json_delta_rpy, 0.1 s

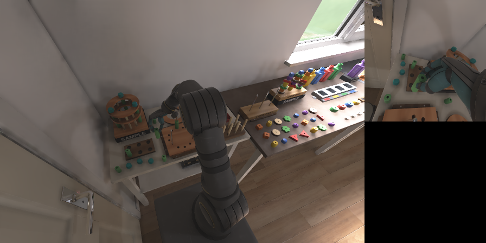R 453 103 180, -29 17 -94, 47 88 1, 14, tips 13 24 105, 20 51 105, 5 50 105. Base. Camera 12 132 744, 61 -22 -76, -34 -94 0

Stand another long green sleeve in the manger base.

{"arm": {"position": {"x": -2.1, "y": -16.1, "z": 13.4}, "rotation": {"roll": 0.0, "pitch": -0.4, "yaw": 1.4}, "grip": 0.01}}
